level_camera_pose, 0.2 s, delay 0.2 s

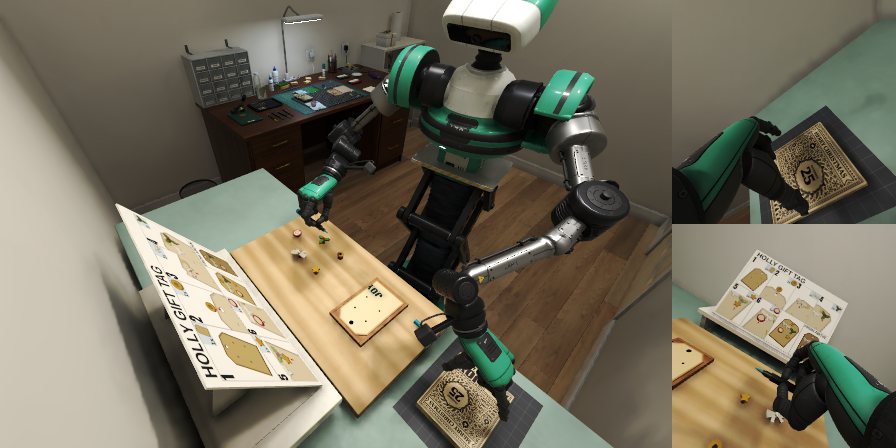R -55 536 587, -13 90 -41, -66 -38 -64, 1, tips 18 35 107, 19 56 109, 7 46 62, -10 44 55, -22 42 50. L 266 618 217, 1 100 -7, -64 6 76, 72, tips 15 12 123, 15 -106 123, 6 -43 75, -10 -41 67, -21 -38 63. Base. Camera 1543, 0 67 74, 100 0 0
R486634397487590459434462436001t500500500i500500500m500500500r500500500l500500500 L566655304501600493436506576072t500500500i500500500m500500500r500500500l500500500 B500500500

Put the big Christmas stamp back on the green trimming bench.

R486634397487590459434462436000t501516491i503485489r500500501l501500500 L564649309497600494454504588046t500484501i500524490r500500498l500499497
